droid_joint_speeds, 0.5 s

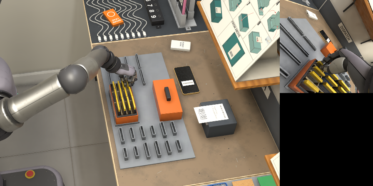R joints 119 -1 53 89 78 57 -84, 539 101 79, 4 -5 -100, 100 -2 4, 2, tips 13 31 105, 20 45 106, 5 46 106, -9 34 48. Torso joints 697. Base. Camera 309 -1100 1433, 15 64 -76, 98 -20 3

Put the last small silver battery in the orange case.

[0.00, 0.00, 0.00, 0.00, 0.00, 0.00, 0.00, 0.96, -0.002, -0.020, 0.006, 0.003, 0.019, 0.005, 0.003, 0.016, 0.005, 0.000, -0.002, 0.002, 0.000, 0.000, 0.000, 0.000]
